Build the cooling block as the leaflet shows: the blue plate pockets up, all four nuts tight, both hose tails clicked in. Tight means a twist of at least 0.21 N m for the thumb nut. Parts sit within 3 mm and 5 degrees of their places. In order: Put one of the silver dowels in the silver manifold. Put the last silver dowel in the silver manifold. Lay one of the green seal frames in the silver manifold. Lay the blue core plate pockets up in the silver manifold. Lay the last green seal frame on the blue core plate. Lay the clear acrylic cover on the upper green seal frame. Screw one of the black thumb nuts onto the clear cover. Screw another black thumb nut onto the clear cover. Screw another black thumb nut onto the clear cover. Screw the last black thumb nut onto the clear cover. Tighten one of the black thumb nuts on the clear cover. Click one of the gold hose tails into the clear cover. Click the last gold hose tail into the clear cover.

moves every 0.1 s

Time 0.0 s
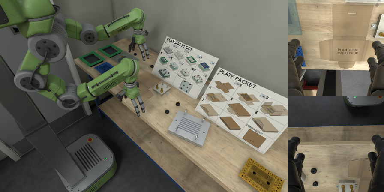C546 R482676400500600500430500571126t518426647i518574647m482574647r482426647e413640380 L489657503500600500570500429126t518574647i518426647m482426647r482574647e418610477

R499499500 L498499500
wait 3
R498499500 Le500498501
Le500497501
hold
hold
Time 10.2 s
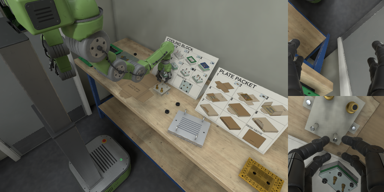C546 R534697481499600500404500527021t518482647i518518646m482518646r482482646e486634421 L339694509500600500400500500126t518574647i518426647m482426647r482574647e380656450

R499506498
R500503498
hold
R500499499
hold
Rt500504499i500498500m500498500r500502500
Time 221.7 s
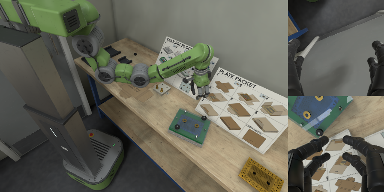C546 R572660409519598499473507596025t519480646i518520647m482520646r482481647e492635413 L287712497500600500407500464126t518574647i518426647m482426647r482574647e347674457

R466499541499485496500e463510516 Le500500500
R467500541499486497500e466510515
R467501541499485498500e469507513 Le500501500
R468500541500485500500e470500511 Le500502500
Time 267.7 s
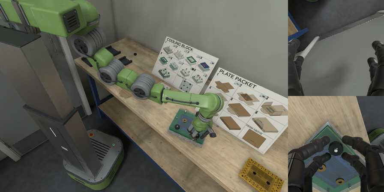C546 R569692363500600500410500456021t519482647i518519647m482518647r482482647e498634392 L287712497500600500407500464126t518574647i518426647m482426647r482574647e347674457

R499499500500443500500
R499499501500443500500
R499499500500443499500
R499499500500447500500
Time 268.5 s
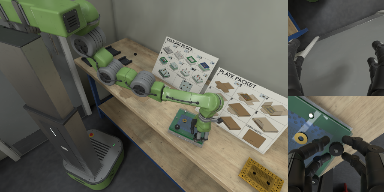C546 R569693363499600499506499400021t519482647i518519647m482518647r482482647e498630392 L287712497500600500407500464126t518574647i518426647m482426647r482574647e347674457

Rt500503500i500497500m500496500r500503500
Rt500505500i500495500m500494500r500505500
Rt500505500i500495500r500505500
Rt500505500i500495500m500494500r500505500
Rt500505500i500495500m500494500r500505500
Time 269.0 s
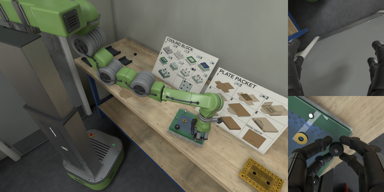C546 R569692363499600499506500400010t519487647i518514647m482513647r482487647e498630392 L287712497500600500407500464126t518574647i518426647m482426647r482574647e347674457

Rt500505500i500495500m500494500r500505500
Rt500505500i500495500m500494500r500505500
R499499500t500505500i500495500m500499499r500505500
R499499500500504500500t500501500i500494500r500506500
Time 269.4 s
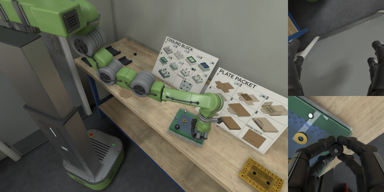C546 R569692363500600499506499400001t519492647i518509647m482509648r482491647e498630392 L287712497500600500407500464126t518574647i518426647m482426647r482574647e347674457

R499499500500522500500t500506497i500491496m500488495r500509496
R499499500500541499500t500512493i500483491m500479490r500516491
R499499500500549499500t500514493i500483490m500478490r500517490
R499498500500551500500t499515492i500480489m500477488r500520489
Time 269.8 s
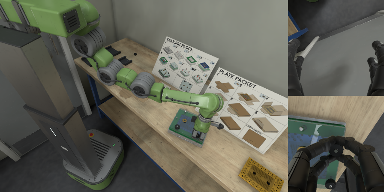C546 R569693362500600500456500410000t519497645i518504645m482503645r482496645e498632392 L287712497500600500407500464126t518574647i518426647m482426647r482574647e347674457

R499497501500552500500t499513493i500481489m500479488r500520489
R500497501500552500500t499513493i500479488m500479488r500520488
R500498500500552500500
R499498500500551500500
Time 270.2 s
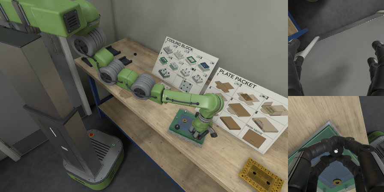C546 R569693363499600501405499469000t520499644i518505646m482502645r482497645e498634392 L287712497500600500407500464126t518574647i518426647m482426647r482574647e347674457

R499498500499551499500
R499498500499552500500r500521488
R499498500500552500500
R499498500500551500500
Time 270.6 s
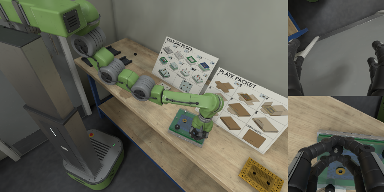C546 R569693363500600500411500545000t520499644i518505646m482502645r482496645e498637392 L287712497500600500407500464126t518574647i518426647m482426647r482574647e347674457

R499498500500551500500m500478487
R499498500500551500500i500478487
R499498500500551500500
R499498500500552500500
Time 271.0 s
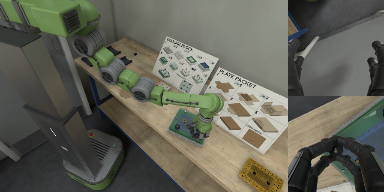C546 R569693363500600500468500595000t520498644i518505646m482502646r482496645e499639392 L287712497500600500407500464126t518574647i518426647m482426647r482574647e347674457

R499498500500552500500
R499498500500552500500
R499498500500551500500
R499498500500549500500
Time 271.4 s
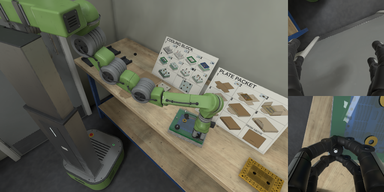C546 R569693362500600500545500589000t520498644i518505646m482502646r482496645e499640392 L287712497500600500407500464126t518574647i518426647m482426647r482574647e347674457

R499498500500537500500
R498498500500524500500
R498498501500518500500t498510495i500481490m500482490r500518491
R499498501500517500500t498508496i500485492m500485492r500514493
